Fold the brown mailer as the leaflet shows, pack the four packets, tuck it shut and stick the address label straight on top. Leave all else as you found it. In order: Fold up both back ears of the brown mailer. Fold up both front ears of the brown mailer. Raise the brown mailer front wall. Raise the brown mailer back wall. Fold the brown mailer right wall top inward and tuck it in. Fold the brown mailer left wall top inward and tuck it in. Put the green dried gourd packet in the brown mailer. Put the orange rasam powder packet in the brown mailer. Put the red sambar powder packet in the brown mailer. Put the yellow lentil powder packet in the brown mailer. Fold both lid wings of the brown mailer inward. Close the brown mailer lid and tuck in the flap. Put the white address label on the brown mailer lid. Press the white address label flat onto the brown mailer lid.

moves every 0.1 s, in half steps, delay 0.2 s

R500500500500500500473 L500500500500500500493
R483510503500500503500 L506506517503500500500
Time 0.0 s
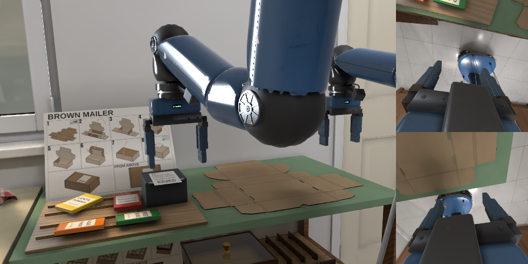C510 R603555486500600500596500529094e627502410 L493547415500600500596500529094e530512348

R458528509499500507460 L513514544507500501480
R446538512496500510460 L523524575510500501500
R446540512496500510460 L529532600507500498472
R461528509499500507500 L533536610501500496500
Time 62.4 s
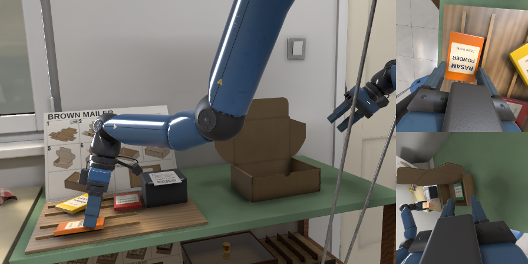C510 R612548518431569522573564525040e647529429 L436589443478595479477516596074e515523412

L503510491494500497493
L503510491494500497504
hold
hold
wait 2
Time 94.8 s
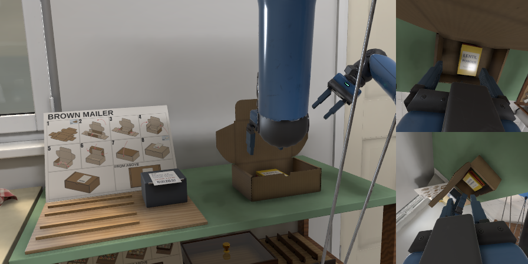C510 R601537527426567499558563449040e646525453 L552562505499595530595492529089e545528411

R461456532421532510500 L410460475521536490492
R468462527434522503500 L429464501523556500500
R476472522450514499500 L451472525524572509495
R486486512473506499500 L465476539526578514500
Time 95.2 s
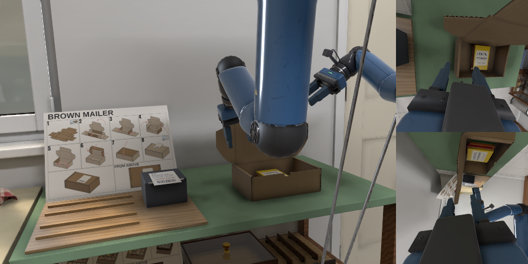C510 R591527534418554483534522409040e644518468 L532554497515590540597478513052e541529401

L472478543526580514496
L477478541524580515500
L478478540526580517495
L478478537524578515500
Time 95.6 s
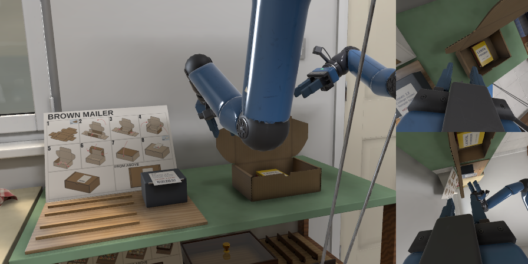C510 R588523537417550475529500404040e643514474 L522548506536583542585490448043e532526415

L478480537523574514500
L481484531519562512500
L486488520514544508500
L494494509507522504500
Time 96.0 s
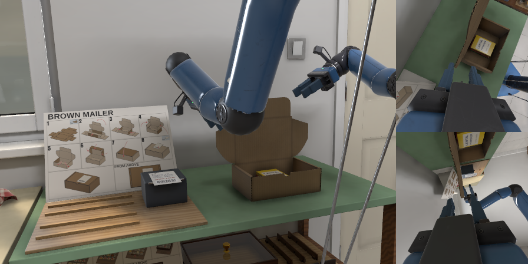C510 R588523537417550475528500404040e643514474 L518544513548581534548508413038e525522426

L499498501503506503497
hold
hold
hold
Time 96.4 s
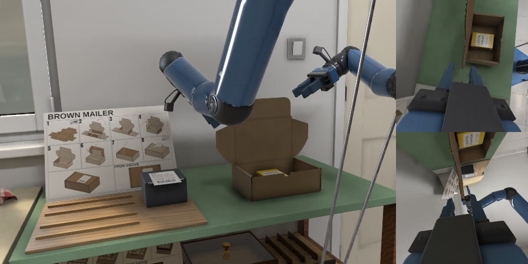C510 R588523537417550475528500404040e643514474 L517542516551581529528516405038e522519432

hold
R476514493497502500491 L513516504483500495495
R450528485496502499484 L524534507466502489489
R443534484 L527540509474502492500
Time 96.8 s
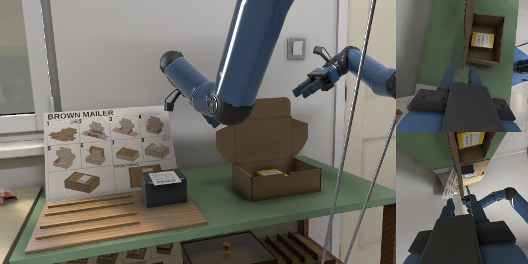C510 R588523537417550475528500404040e643514474 L517542516551581529528516405035e522519432

R452530487499500499460 L524538509490500496476
R472518489 L516524504
L507508498
hold
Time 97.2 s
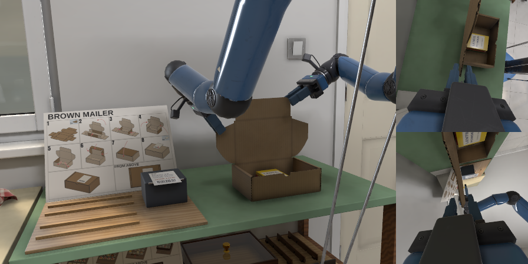C510 R577530534417550475528498404022e639516472 L522550518556582514528498404011e522515438

R501498499503500503500
R501498496514500505500
R503498489531500511500
R505502480551500516500
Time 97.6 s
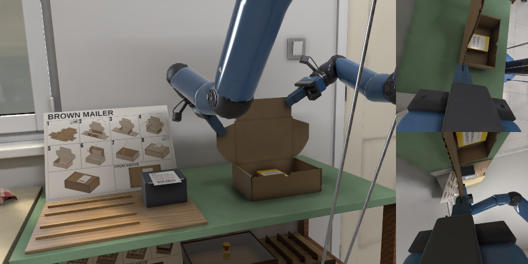C510 R576530533417550475528499404002e638516471 L523551518556582515528498404002e523516437

R508506474567500523500
R508512472578498525500
R508518472585498527500
R507522476587498528500
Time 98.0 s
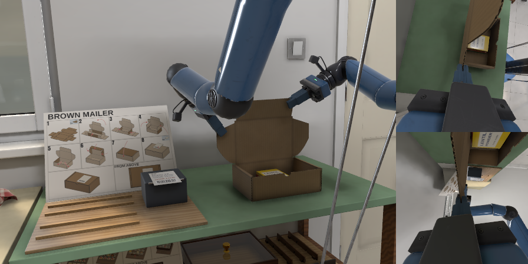C510 R578531529411545497525543413002e642525451 L523551518556582515528499404002e523516437

R505526480584498528500
R503528486578498525500
R503528489575498523500
R501528493573498523500
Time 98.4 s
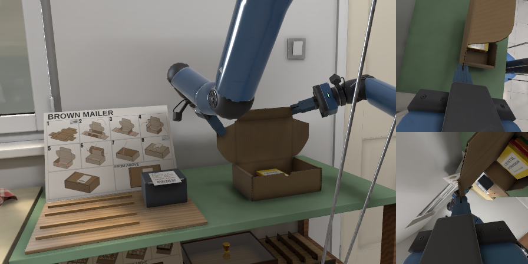C510 R579536524404522519512590458002e645529432 L523551518555582515528499404002e523516437

R500528497571498521500
R497526500567500520500
R497522503558500517500
R499518504544500512500
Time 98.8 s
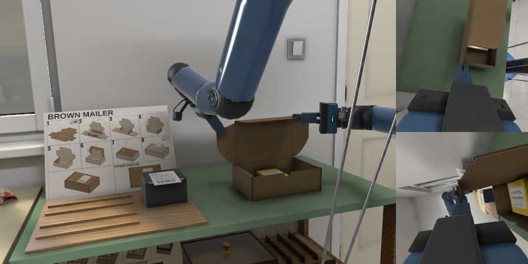C510 R579542523403497524498600505002e645530431 L523551518555582515528499404002e523516437

R497510503527500507500
R497502500503500500500
R499490496473498491500
R501480493449498484500
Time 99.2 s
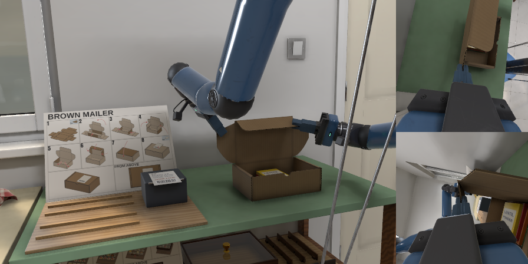C510 R579545524404480520488592538002e645529438 L523551518555582515528499404002e523516437

R500474494436498480500
R500472497429498479500 L500500500
R497470503428498480500
R497472506430498480500
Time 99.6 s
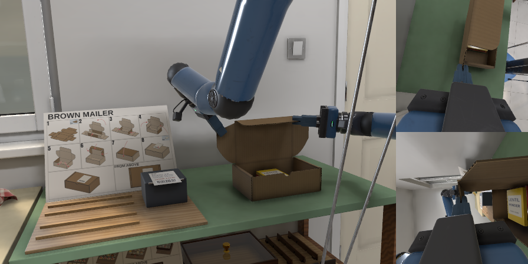C510 R579541523403502524501600498002e646530430 L523551518555582515528499404002e523516437

R497478506443498484500
R497484506460498489528
R497492503479498496500
hold
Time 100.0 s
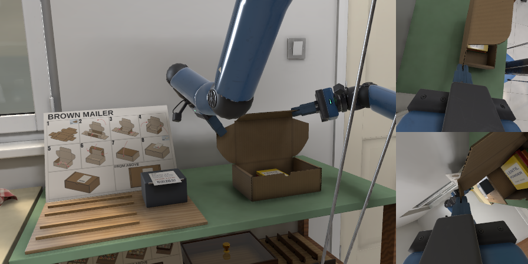C510 R579536524405524519513589456002e645529434 L523551518556581515528498404002e523516437

hold
hold
hold
R500498500500500500500
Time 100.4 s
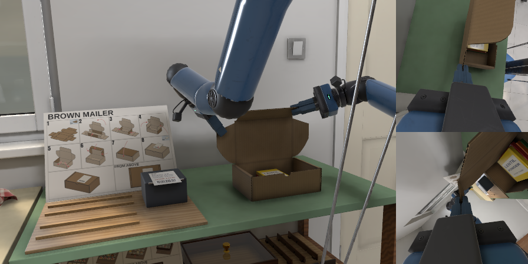C510 R579535525405528516515584447013e645529436 L523551518556582515528498404002e523516437

hold
R504498499500500500503
R530490495
R558484492504498501503
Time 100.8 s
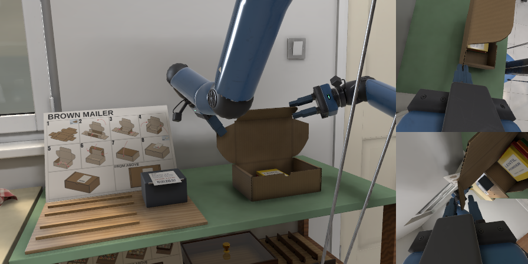C510 R579535525405527516515584447030e645529436 L523551518556582515528498404002e523516437

R568484496525484497500
R561490500549466492500
R538500509568452487500
R516510518579444484500 L500500500499500501500
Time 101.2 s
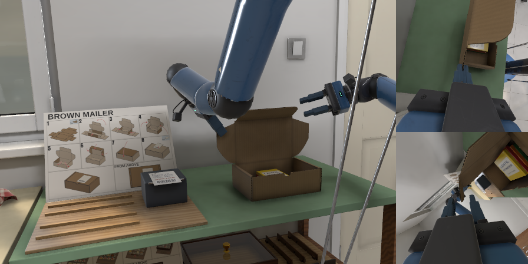C510 R589533523405527514518587455036e646529436 L523551518556582515528498404002e523516437

R505514521582442482500
R505516521582442482500
R507516521582442482500
R507516524583442480500
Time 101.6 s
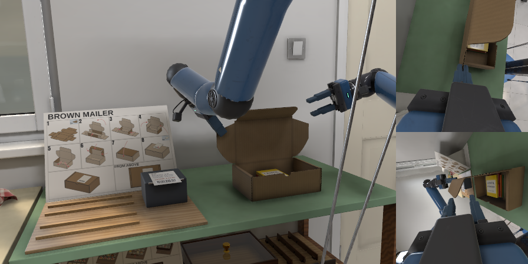C510 R594534526407536494535592518036e647526451 L523551518556582515528498404002e523516437

R509516525583442480500
R508516527583442480500
R508516530583442480500
R508518530579440479496
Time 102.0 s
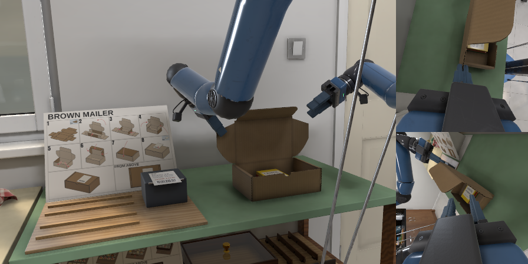C510 R596538532422560484520548585036e645520464 L523551518556582515528498404002e523516437

R499526527558444478500
R488538519534452480488
R477546506511468486500
R472546495496486490500
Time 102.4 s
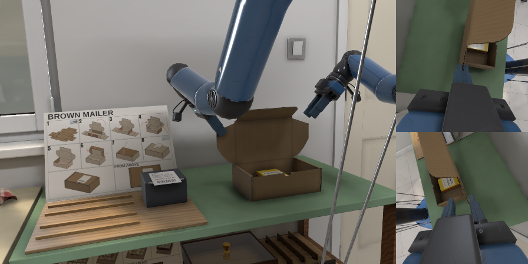C510 R597544538439579488482501598031e641518469 L523551518556582515528498404002e523516437

R481528493
hold
R501500499
R501500499500500500500
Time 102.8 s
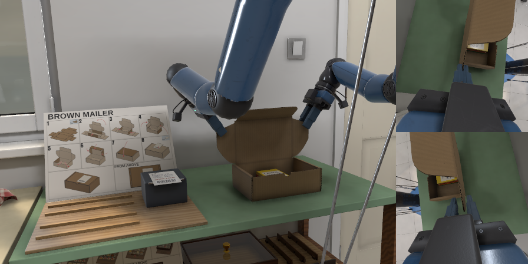C510 R592551538446582482472503596024e638516471 L523551518556582515528498404002e523516437

R500500500500500500476
R500500500503500500500 L500500500503500503500
R501498499506502503500 L503500500506496503500
R504498493506516503500 L504500493506484503500
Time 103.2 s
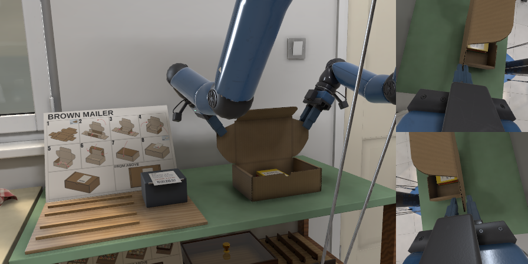C510 R592551538446582482472502596024e638517470 L523551518556582515528498404002e523516437

R505500486504532501500 L507500484506468503500
R504502473506554503500 L512502476507444501500
R504502465507574504500 L518504470508426500500
R498504459507586507500 L525506468510414498500
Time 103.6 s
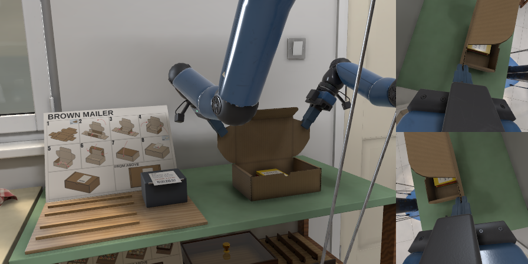C510 R593551537443582492484498599002e639520464 L524551516552581525540502408002e526520431

R494506458507590510500 L529506470511412497500
R489508462507586513500 L529508475513414496500
R487508468507580513500 L529508481514420494500
R485510472509572514500 L528510485514428494500
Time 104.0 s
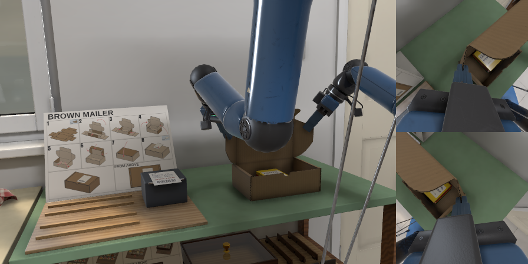C510 R592552527449577538552493585002e645530429 L529552509523577560590507456002e541530399

R485512475510564515500 L527512487517436494500
R487514476512556517500 L525514485520442494500
R490518473514548520500 L522516483524452493500
R494520472519540521500 L519520480528460494500
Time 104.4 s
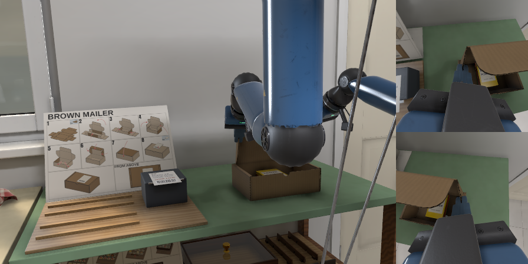C510 R590554522467569564586494551002e650529418 L534554506493569572600506504002e543529386

R502524469526526519500 L515524476533474501500
R506530467533514518500 L512528470535486506500
R509532467534506516500 L509530467537492508500
R511532472533502512500 L507532470534496508500
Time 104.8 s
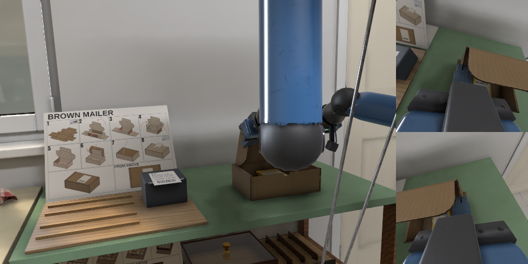C510 R588558515479549585597503522002e661528411 L539558501471548583594498534002e538527373

R511534474531502511500 L505532474533498509500
R510534479531500511500 L504532479531498511500
R508532483531498508500 L503530483530500512500
R505524489521498507500 L503520489521502510500
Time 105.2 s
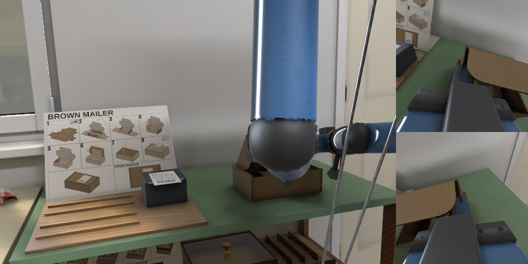C510 R590564509477522595597505522002e666527411 L541565495468522592594494534002e534526370

R503510494 L501508496
hold
hold
R501502499500500500500 L499500501500500500520
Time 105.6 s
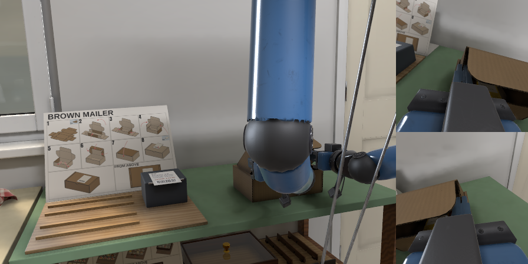C510 R590568507476509597597505524002e665527412 L542568493468509594594495532002e534527371

hold
hold
L500498500
hold
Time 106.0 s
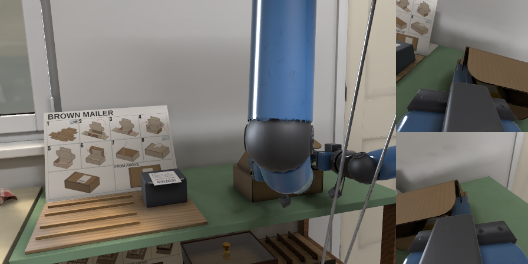C510 R590568507476509597597505524002e665527412 L542568493469509595595495532002e534527371

hold
hold
L505498483
L515496459
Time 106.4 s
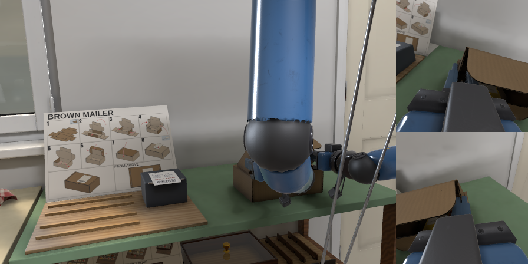C510 R590568507476508597597505524002e665527412 L542568493468509594594495532022e534527371

L505494452487498496500
L484490462469494489500
L473488471459494485505
L473488482459498485500
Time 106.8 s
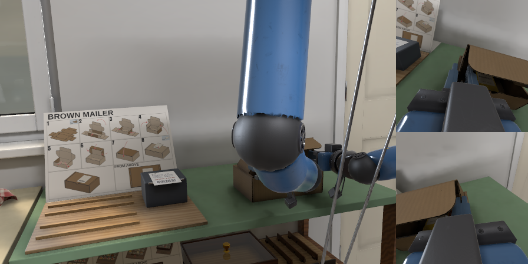C510 R590568507476508597597505524002e665527412 L541567484466521592593495535022e529524364

L472486492460498487500
L470486496460498487500
L472488500462502485519
L478484512466512484500
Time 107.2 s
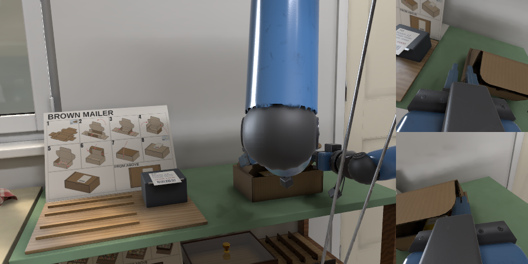C510 R590568507476508597597505524002e665527412 L535564481468551580592497539027e534522358

L483480523473520482500
L486478529476524482500
L486474534476530479516
L487466551474542472500
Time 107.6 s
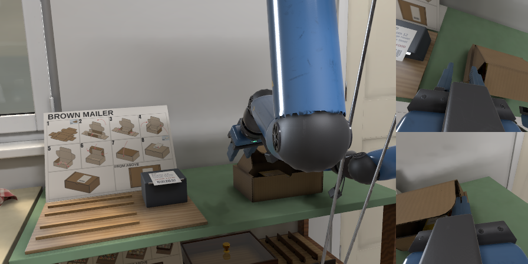C510 R590568507476508597597505524002e665527412 L531561484482569570595493530041e543524362

L493462568473554465516
L506470578471562461500
L521484582471562461506
L541508578474554467500
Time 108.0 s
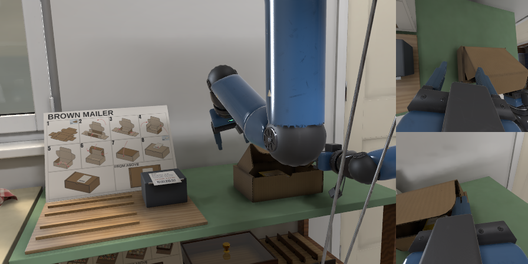C510 R590568507476509597597505524002e665527412 L529553499527582551596471494071e541530398

L555526573478546471505
L558534564483538475500
L553536557484532479500
L552538550484528482503
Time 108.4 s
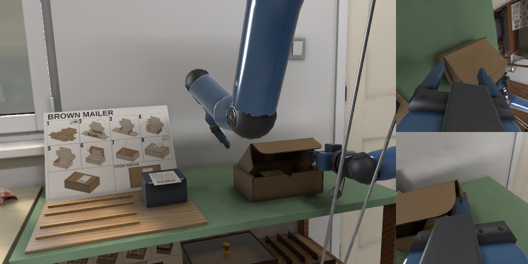C510 R590568507476508597597505524002e665527412 L540557515559578521579448469081e531522428

L552542539487524485500
L551550527490520487500
L547552512494514492500
L538548495497506497500
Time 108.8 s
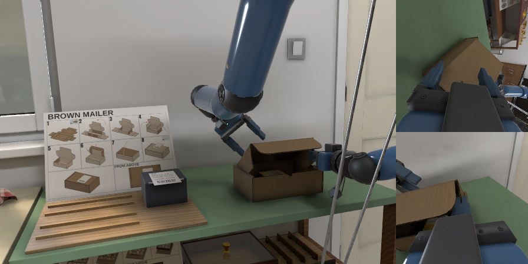C510 R590568507476508597597505524002e665527412 L551566523571570500565435461084e529511447

L525538485
L513518490
hold
L500502500500500500500
